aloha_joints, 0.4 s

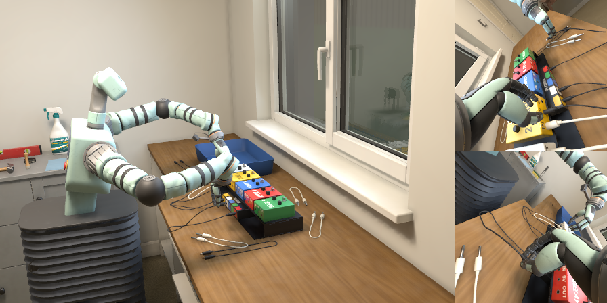R joints 44 83 -26 100 147 -93 -39, 468 -324 115, -1 0 -100, 0 100 0, 5, tips 13 29 104, 19 46 105, 4 47 105. L joints 108 40 -84 83 118 -53 7, 578 -46 152, 0 0 -100, -36 93 0, 19, tips 12 -23 104, 20 -55 105, 6 -55 105. Torso joints 155. Base. Camera 52 -1932 804, 27 92 -29, 95 -29 -5
[1.879, 0.703, -1.471, 1.441, 2.065, -0.930, 0.123, 0.24, 0.012, -0.023, 0.104, 0.020, -0.055, 0.105, 0.006, -0.055, 0.105, 0.776, 1.447, -0.447, 1.749, 2.570, -1.623, -0.675, 0.06, 0.013, 0.029, 0.104, 0.019, 0.046, 0.105, 0.004, 0.047, 0.105, 0.155, 0.000, 0.000, 0.000]

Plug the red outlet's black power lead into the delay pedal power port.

[1.879, 0.704, -1.471, 1.442, 2.065, -0.929, 0.123, 0.24, 0.013, -0.023, 0.104, 0.020, -0.055, 0.105, 0.006, -0.055, 0.105, 0.828, 1.405, -0.485, 1.723, 2.601, -1.711, -0.694, 0.00, 0.015, 0.047, 0.097, 0.017, 0.037, 0.101, 0.004, 0.038, 0.100, 0.155, 0.000, 0.000, 0.000]
